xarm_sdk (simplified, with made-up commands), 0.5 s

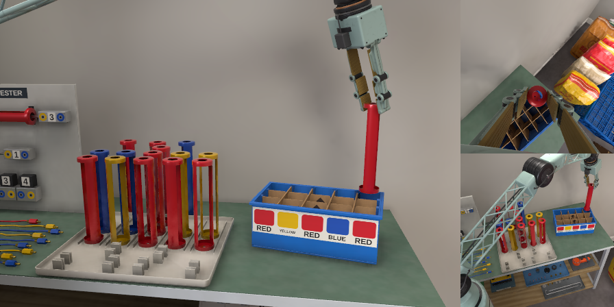R 1205 -58 1191, 35 0 -94, 0 -100 0, 52. Base. Camera 374 -948 1311, 41 89 -22, 91 -42 -1
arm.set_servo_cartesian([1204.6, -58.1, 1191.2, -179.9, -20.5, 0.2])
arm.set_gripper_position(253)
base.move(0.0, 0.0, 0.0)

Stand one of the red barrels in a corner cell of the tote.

arm.set_servo_cartesian([1203.6, -59.6, 1160.3, -179.9, -20.5, 0.2])
arm.set_gripper_position(225)
base.move(0.0, 0.1, 0.0)
